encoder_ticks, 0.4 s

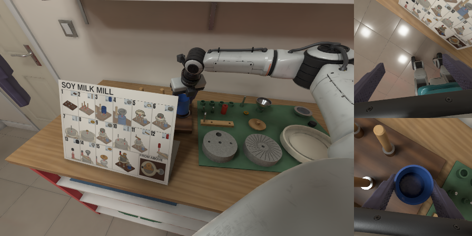R joints 96 54 -101 94 73 -68 56, 597 -332 92, 41 -8 -91, -21 -98 -1, 71. L joints 146 27 -116 86 -43 98 -129, 416 145 373, 0 0 -100, 0 -100 0, 128. Torso joints 400. Base. Head -30 43. Camera 142 -42 495, 63 -37 -68, -50 -87 0
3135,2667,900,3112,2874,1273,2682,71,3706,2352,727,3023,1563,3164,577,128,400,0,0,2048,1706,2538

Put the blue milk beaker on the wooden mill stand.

3128,2668,899,3115,2868,1278,2688,61,3706,2352,727,3024,1563,3164,577,128,400,0,0,2048,1706,2538
